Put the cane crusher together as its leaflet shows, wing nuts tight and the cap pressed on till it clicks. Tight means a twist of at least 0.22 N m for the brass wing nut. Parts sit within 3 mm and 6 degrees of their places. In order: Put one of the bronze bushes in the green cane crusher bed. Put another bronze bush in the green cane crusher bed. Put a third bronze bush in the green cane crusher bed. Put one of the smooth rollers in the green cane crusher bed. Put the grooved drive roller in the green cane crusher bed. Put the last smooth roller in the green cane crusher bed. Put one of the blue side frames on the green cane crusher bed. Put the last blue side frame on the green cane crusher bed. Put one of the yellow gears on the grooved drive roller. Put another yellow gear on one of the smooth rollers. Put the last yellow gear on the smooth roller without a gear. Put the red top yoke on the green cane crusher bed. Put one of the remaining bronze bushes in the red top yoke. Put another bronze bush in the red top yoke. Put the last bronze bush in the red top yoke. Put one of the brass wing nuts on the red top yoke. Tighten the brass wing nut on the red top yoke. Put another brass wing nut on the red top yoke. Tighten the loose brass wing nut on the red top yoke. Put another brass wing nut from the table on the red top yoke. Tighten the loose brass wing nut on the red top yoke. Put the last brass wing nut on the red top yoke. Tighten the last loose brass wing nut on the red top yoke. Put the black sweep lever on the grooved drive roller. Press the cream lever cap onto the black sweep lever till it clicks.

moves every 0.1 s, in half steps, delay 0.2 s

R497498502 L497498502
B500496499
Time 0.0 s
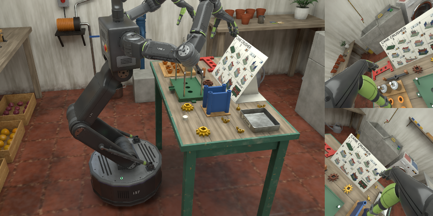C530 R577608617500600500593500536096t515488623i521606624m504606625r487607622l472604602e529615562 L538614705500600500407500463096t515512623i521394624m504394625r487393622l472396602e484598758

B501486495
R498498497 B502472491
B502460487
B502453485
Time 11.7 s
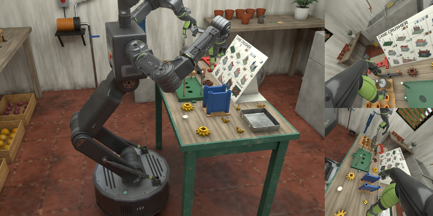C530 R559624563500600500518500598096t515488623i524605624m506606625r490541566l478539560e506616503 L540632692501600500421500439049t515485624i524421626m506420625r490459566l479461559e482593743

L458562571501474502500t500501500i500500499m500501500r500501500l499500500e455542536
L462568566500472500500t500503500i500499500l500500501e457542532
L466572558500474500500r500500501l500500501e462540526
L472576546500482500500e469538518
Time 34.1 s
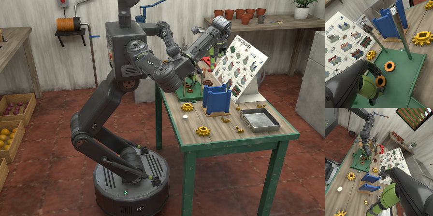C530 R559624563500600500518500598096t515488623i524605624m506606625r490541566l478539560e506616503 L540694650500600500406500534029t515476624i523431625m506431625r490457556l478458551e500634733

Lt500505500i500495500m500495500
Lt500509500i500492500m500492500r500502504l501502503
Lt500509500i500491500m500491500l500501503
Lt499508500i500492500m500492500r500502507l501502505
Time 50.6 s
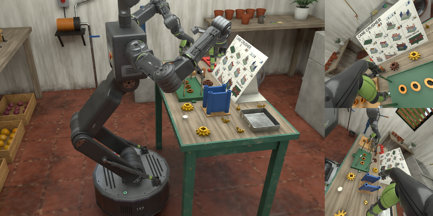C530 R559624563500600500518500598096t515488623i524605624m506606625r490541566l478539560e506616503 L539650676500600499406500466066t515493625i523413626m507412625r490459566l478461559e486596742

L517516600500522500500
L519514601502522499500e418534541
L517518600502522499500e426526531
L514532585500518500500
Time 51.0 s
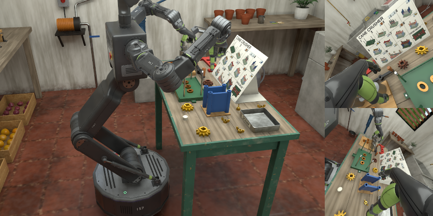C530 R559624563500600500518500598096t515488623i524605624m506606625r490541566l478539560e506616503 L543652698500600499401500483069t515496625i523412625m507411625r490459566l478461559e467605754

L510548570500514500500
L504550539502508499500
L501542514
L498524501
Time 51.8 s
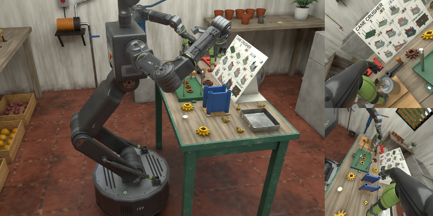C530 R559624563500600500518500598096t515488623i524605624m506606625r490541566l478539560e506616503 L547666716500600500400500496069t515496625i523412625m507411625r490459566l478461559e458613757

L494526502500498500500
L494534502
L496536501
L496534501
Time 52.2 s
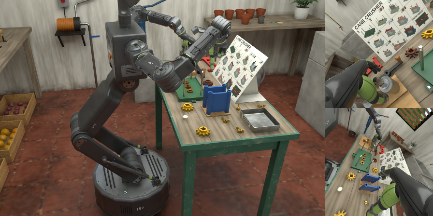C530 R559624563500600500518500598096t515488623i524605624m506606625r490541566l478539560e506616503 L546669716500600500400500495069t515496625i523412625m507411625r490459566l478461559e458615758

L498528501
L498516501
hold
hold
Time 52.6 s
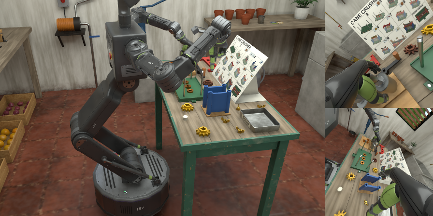C530 R559624563500600500518500598096t515488623i524605624m506606625r490541566l478539560e506616503 L546676716500600500400500495069t515496625i523412625m507411625r490459566l478461559e459617758

Lt500496500i500504500m500505500
hold
Lt500496500i500504500m500505500
Lt500496500i500505500m500505500
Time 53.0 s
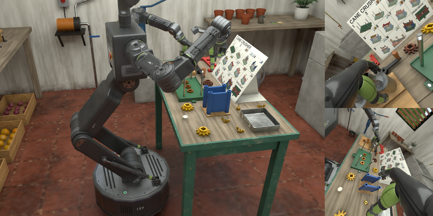C530 R559624563500600500518500598096t515488623i524605624m506606625r490541566l478539560e506616503 L546677716500600500400500495064t515493625i523414625m506414625r490459566l478461559e458617758

Lt500496500m500505500
Lt500496500i500505500m500505500
Lt500496500i500505500m500505500
Lt500496500i500505500m499500500
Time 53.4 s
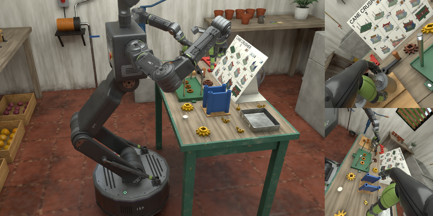C530 R559624563500600500518500598096t515488623i524605624m506606625r490541566l478539560e506616503 L546677716500600500400500495054t515489625i523419626m506420625r490459566l478461559e458617758

Lt500496500i500499500m500499500
Lt501488499i500506499m500506499r500500499
Lt502475495i499513498m500513497r500500497l500500498
Lt503465491i498520497m500519495l501500497
Lr500500497
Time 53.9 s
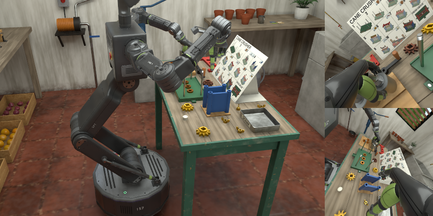C530 R559624563500600500518500598096t515488623i524605624m506606625r490541566l478539560e506616503 L546677716500600500400500495049t515485625i524421625m506421625r490459565l478461559e458617758

Lt503464490i498521496m499519495r500500497l501499498
L497494500l501500498
L497484500r500500497l500500498
L498472501
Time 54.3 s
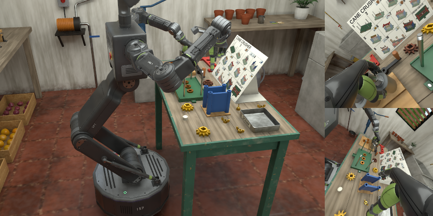C530 R559624563500600500518500598096t515488623i524605624m506606625r490541566l478539560e506616503 L546677716500600500400500495048t515485625i524422626m506422625r490459561l479460555e458617758

L500450500r500500497l500500498
L499436498e500476497
L499424498r499499498l500499498e496470498
L499430498e500478497
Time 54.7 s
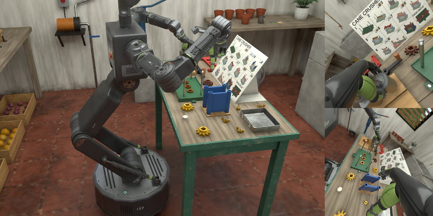C530 R559624564500600500518500598096t515488623i524605624m506606625r490541566l478539560e506616503 L546669717500600500400500495048t515485625i524422626m505423626r491459558l479460553e458614758

L499446498e503486498
L500466500r500499499l500499499e502488499
L498480501e503494498
Le502498499
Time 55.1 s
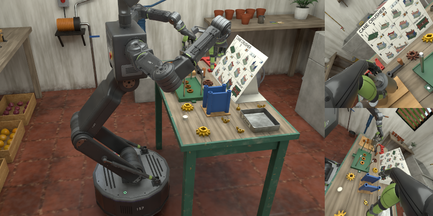C530 R559624563500600500518500598096t515488623i524605624m506606625r490541566l478539560e506616503 L546659716500600500400500495048t515485625i524422626m505423626r490458557l478459552e457611757

hold
hold
L499476498
L504462492500498500500
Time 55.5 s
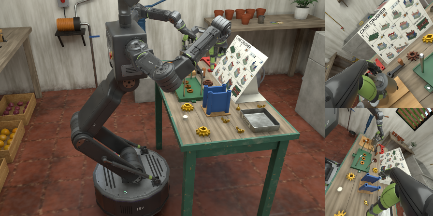C530 R559624563500600500518500598096t515488623i524605624m506606625r490541566l478539560e506616503 L546659716500600500400500495048t515485625i524422626m505423626r490458556l478458551e457611757

L520454473500496500500
L536460451500496500500e563472478
L551476432502494499500e583470467
L560494420502492499500e595472456
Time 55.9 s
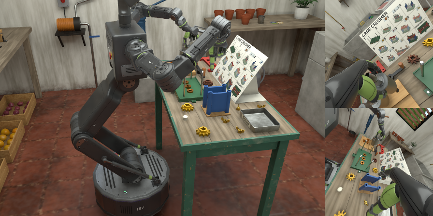C530 R558624564500600500518500598096t515488623i524605624m506606625r490541566l478539560e506616503 L550652711500600499400500493048t515485625i524422626m505423626r490458556l478458551e464607755

L561504414500492500500e599480448
L558504414500490500500e596486441
L548502411502490499500e589488435
L536504405500490497500e581490431
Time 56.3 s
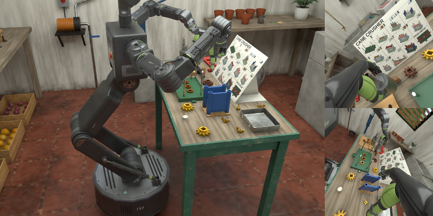C530 R559624563500600500518500598096t515488623i524605624m506606625r490541566l478539560e506616503 L564653693499600500401499487048t515485625i524422626m505423626r490458556l478458551e485602744

L517502400499490498500e571490432
L499506398500490500500e563492430
L475504404502490499500e551490434
L455502411500490497500e540490440
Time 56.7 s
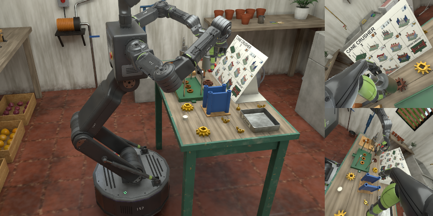C530 R559625563500600500518500598096t515488623i524605624m506606625r490541566l478539560e506616502 L569656671499600500402499479047t515485625i525423626m505423626r490458556l478458551e501601729

L439500416499492498500e532488446
L428502421500492500500e530486443
L426502425500492500500e529488438
L426504428500492500500m502519494r500499499e528490434
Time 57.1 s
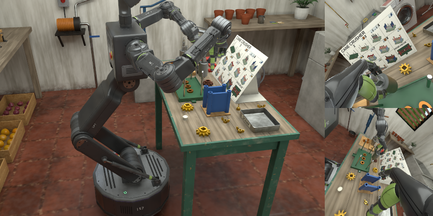C530 R559624563500600500518500598096t515488623i524605624m506606625r490541566l478539560e506616503 L558658652500600500404500473047t515485625i525423626m505423626r490458556l478458551e509598717

L434506435500492500500e526496435
L445508446500494500500e522500439
L463514468498496501500e514506459
L482520489e509512478
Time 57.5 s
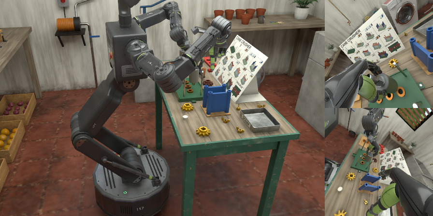C530 R559625563500600500518500598096t515488623i524605624m506606625r490541566l478539560e506616503 L544661637501600500406501467047t515485625i525423626m506423626r490457556l478458551e515598704

L496512501e504510492
Le500500497
hold
hold
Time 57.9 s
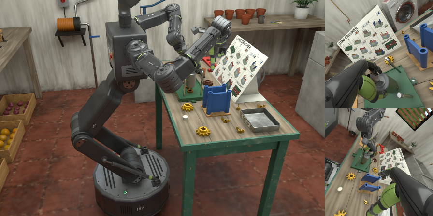C530 R559625563500600500518500598096t515488623i524605624m506606625r490541566l478539560e507616503 L543665635500600500406500466047t515485625i525423626m506423626r490457556l478458551e516600702

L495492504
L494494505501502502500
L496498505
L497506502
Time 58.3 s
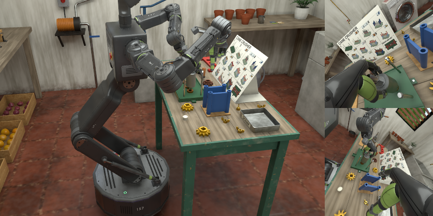C530 R559624563500600500518500598096t515488623i524605624m506606625r490541566l478539560e506616503 L542665636500600500406500467047t515485625i525423626m506423626r490457556l478458551e516599702

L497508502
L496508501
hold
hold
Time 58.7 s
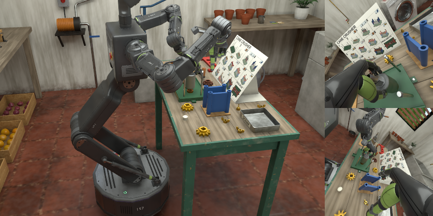C530 R559625563500600500518500598096t515488623i524605624m506606625r490541566l478539560e506616503 L542668636499600500406499467047t515485625i525423626m506423626r490457556l478458551e516601702

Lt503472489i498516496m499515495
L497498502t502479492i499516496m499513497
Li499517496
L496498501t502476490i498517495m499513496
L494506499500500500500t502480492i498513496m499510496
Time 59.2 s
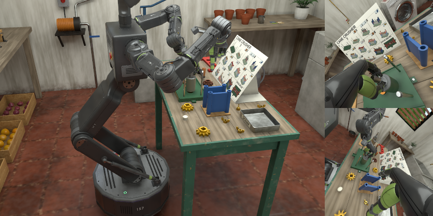C530 R559624563500600500518500598096t515488623i524605624m506606625r490541566l478539560e507616503 L542668636500600500406500467014t516466622i524436625m507438623r490457556l478458551e516601702

Lt501493498i499504499m500503499
Lt500501500i500498500m500498500
Lt500503500i500496500m500496500
Lt500505500i500495500m500495500
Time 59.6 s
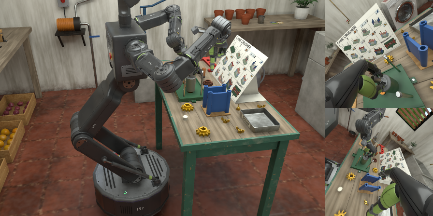C530 R559624563500600500518500598096t515488623i524605624m506606625r490541566l478539560e507616503 L542668636500600500406500467016t516467622i524435625m507437623r490457556l478458551e516601702

Lt499521501i500482500m500481501r500502504l500501501
Lt499524502i500478500m500478501r500501503l501502505
Li500485500m500483501r500502507l500501504
Lt500510501r500501504l500501503
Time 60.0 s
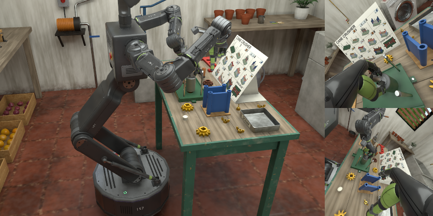C530 R559625563500600500518500598096t515488623i524605624m506606625r490541566l478539560e507616503 L542669635499600500406500467049t515483624i524418625m507420625r490459558l478460553e517602702

Ll500500502
Lr500500502
Lr500500502l501500502
Lr500500502
Lr500500502l500500502
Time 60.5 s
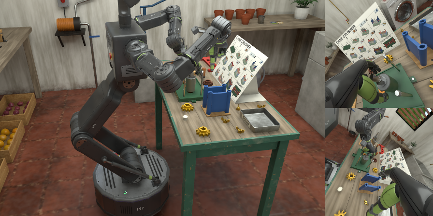C530 R559624563500600500518500598096t515488623i524605624m506606625r490541566l478539560e507616503 L542669635499600500406500467065t515493625i524413625m507413625r490460564l479460558e517602702

Lr500500502
hold
Ll501500501
L498494501t500502500i500499500m500498500
L498478504
L498460514
L496454545496502498500i500499500l500501500
